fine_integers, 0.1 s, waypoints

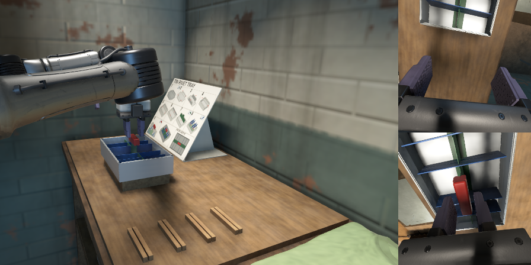R 631 -2 955, 0 0 -100, 88 -47 0, 30. L 700 183 1010, -16 -30 -94, -89 46 0, 94. Camera -11 -694 1203, 80 55 -26, 58 -82 3
63108,-246,95466,26883,16216,-43,3017,70019,18329,100952,14716,-24165,2567,9400

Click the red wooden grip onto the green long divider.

61328,-2266,99766,26878,16209,-38,7017,70027,18297,100955,14714,-24169,2573,9400
